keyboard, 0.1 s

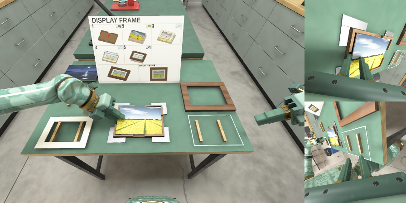R 360 392 227, -78 62 -1, 62 78 1, 22. L -135 468 283, 55 83 3, 83 -55 0, 22. Base. Head 0 52. Camera 499, 0 79 61, 100 0 0

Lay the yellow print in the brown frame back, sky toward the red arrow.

L> a3 r1
